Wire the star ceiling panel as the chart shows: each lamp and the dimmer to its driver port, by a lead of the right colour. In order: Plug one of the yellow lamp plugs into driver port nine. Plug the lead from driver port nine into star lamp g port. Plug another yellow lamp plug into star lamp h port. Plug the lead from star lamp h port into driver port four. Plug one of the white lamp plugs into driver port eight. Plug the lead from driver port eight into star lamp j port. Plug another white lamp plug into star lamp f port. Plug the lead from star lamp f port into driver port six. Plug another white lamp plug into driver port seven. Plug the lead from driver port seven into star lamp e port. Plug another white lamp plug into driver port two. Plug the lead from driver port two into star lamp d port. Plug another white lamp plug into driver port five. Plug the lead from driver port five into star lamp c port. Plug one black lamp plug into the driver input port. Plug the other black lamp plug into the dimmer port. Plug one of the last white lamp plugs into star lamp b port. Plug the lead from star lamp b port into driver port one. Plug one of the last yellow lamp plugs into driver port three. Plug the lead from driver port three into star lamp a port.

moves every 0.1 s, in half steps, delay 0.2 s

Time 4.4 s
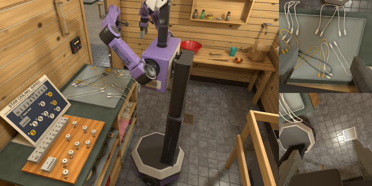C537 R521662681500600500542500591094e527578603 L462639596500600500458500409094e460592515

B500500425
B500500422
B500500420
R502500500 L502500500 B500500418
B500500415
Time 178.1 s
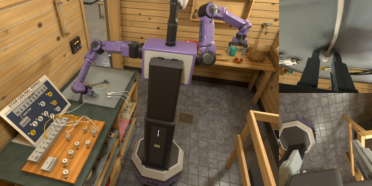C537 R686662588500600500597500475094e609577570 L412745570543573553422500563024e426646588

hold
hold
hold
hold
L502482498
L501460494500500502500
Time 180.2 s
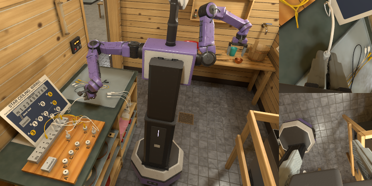C537 R686662588500600500597500475094e609577570 L409709510445578530466446577010e422643573

L552450358461504528500
L558470357458504522500
Re500502500 L565490354457504517500e524504382
L571510356457504511500
L574528359456502507500
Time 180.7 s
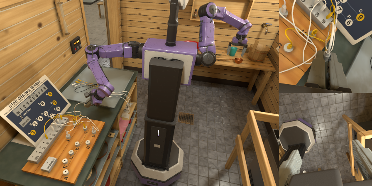C537 R686662588500600500597500475094e609577570 L418700484431571513478462590010e423641553

L573548364458502503500
L571570374461500502500
L563592391466500499500
L555604410470498497500
L536584440480498498500
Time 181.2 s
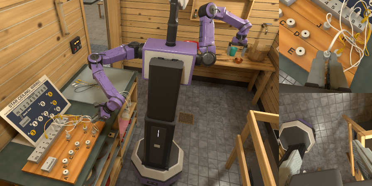C537 R686662588500600500597500475094e609577570 L433708456427568495482488598010e431645530

L519554469
L506526491
hold
hold
hold
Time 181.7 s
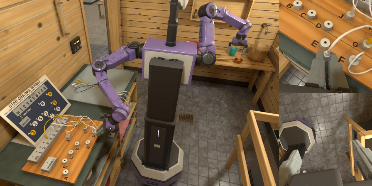C537 R686662588500600500597500475094e609577570 L439722446428568487482500598010e439652520

hold
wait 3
L498500502
hold
hold
hold
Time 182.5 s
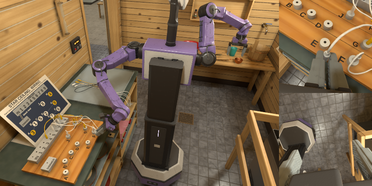C537 R686662588500600500597500475094e609577570 L438722446428568487482499598010e439652520

L479508495
L457518491
L441524489
L441526489
L447524490498498500500
L457524493
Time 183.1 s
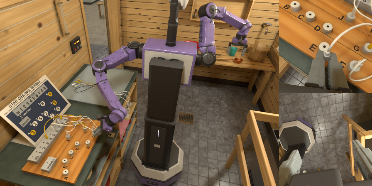C537 R686662588500600500597500475094e609577570 L433724445428568487482499598010e438653521

L466522495
L477520495
L486516497
L492516498
L498514500
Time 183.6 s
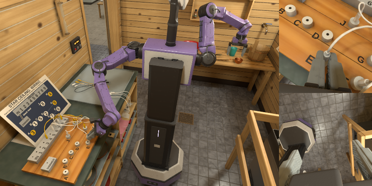C537 R686662588500600500597500475094e609577570 L424729443428568486481500598010e438655522

L500516500
L500516500
L500516500
L500516500
L498520500500500498500
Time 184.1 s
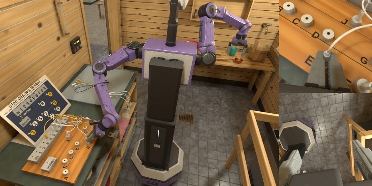C537 R686662589500600500597500475094e609577570 L423732443428568486481500598010e439656521

L498526500501500496500
L498530500501500494500
hold
hold
L498520502501500494500
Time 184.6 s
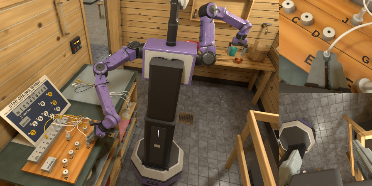C537 R686662589500600500597500475094e609577570 L423734443428568486481500598011e440657520

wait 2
L498512500501500496500
L500506500
L500500500500500498500
L500498500
L500496500500500500500
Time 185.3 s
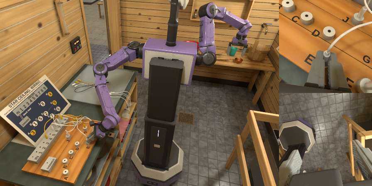C537 R686662589500600500597500475094e609577570 L423734443428568486481500598011e440657521

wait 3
L500500500
L500502500500500500510
L500502500500500500506
hold
hold
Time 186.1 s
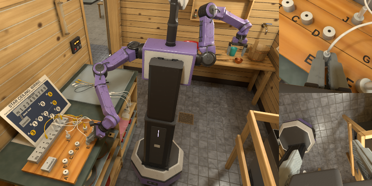C537 R686662589500600500597500475094e609577570 L423734443428568486481500598019e439657521

L504500501
L516488503
L531470507
L551450509
L567436513500500500507
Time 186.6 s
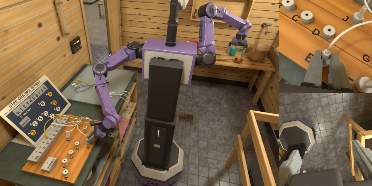C537 R686662588500600500597500475094e609577570 L424734443428568486481500598017e439657521

L571436513
L563442512
L541462509
hold
hold
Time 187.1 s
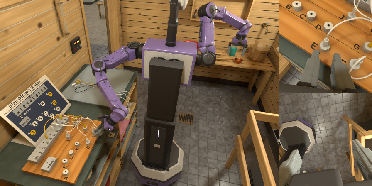C537 R686662588500600500597500475094e609577570 L437722446428568486481501598024e438653521

L502498500
hold
hold
hold
hold
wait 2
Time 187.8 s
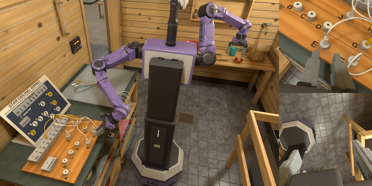C537 R686662588500600500597500475094e609577570 L438720446428568486481500598024e438652521

hold
L500498500
L500488500
L500470500
L500436500
L500406500e484466515
L500400500e487466512
L500416500e489474512
L500448500
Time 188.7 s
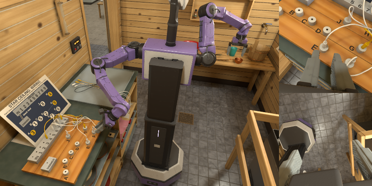C537 R686662588500600500597500475094e609577570 L438709446428568486481501598024e436647523

L500474500
hold
hold
hold
hold
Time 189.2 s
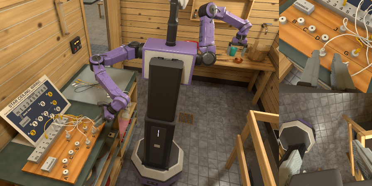C537 R686662588500600500597500475094e609577570 L439701446428568486481500598024e435645524

B507500500
B519500500
B532500500
B544500500
B553500501
B559500501
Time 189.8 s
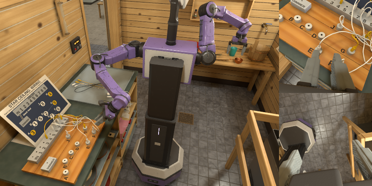C537 R687661594500600501597500475094e611577577 L440701452428568487481500598024e437645531

B562500501
B563500500
B560500500
B554500500
B544500500
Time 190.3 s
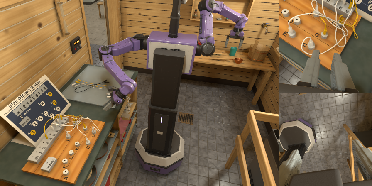C537 R696662629500600500597500475094e620577613 L449701486428568486481500598024e446645567

B533500500
B520500500
hold
hold
hold
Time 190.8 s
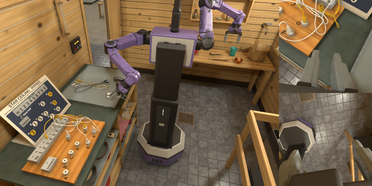C537 R701662648500600499597500475094e624577628 L454700505428568486481501598024e450645581

hold
hold
L500498510506494499500
L499500516516486500500
L494500527533470499500
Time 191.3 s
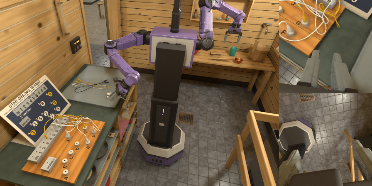C537 R700662647500600500597500475094e624577628 L454701504428568486481500598024e450645581

L491500541545458500500
L490500553553448499500
L491500559558442498500
L491500559560440499500
L490500557560438497500
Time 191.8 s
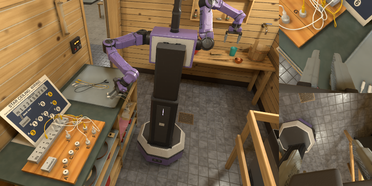C537 R700662646500600500597500475094e624577628 L452701510431571487461479590024e447644587

L490502557558438496500
L490500557556438496500
L489500559556436498500
L491500559554436497500
L491500559554434496500
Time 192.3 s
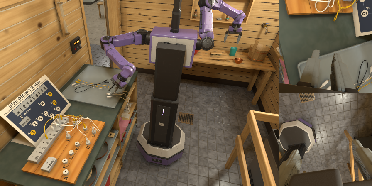C537 R700662647500600500597500475094e624577628 L450701523439578489427448544024e440642601

L491500558552434495500
L490500557552432495500
L490500557550432495500
L489500559548430494500
L491502559546430494500
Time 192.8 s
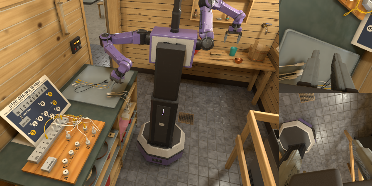C537 R700662647500600500597500475094e624577628 L448701534445583492418444491024e438642611

L489506559546428494500
L490512557545428491500
L490524557545428491500
L491540558543426491500
L491560558541426493500
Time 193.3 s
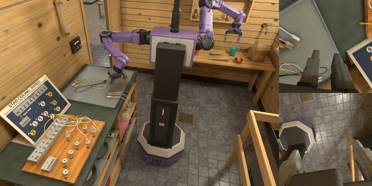C537 R700662647500600500597500475094e624577628 L446701546452588494435460436024e436642624

L491578558539426492500
L490602557537426492500
L490616555535430491500
L493610543526444491500
L496588530518462494500
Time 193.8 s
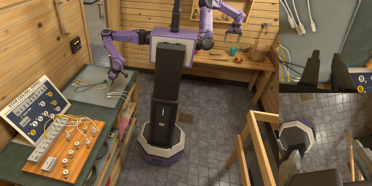C537 R700662647500600500597500475094e624577628 L444717559461592497481489402024e438643637

L499554514509478496500
L499526506504490499500
hold
hold
hold
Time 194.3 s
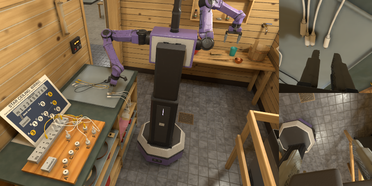C537 R700662647500600500597500475094e624577628 L443731564464593499503500400024e438644637

L496516499499502514500
L492530498500502527500
L490538500500502537500
L488534497499502541500
L488530497497502540500
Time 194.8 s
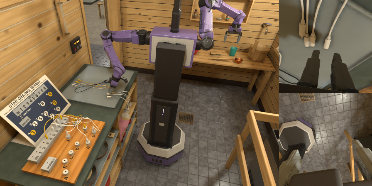C537 R700662647500600500597500475094e624577628 L442734564456590499503500400024e437645634

L490528498496500536500e501528447
L492530498497500530500e504532454
L494534501499500522500
L498532500
L498528500
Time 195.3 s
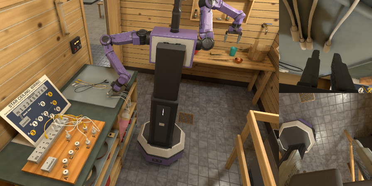C537 R700662647500600500597500475094e624577628 L440741564434575499502500400024e437651620

L500518500500500502500
hold
hold
L500500500500500500477
hold
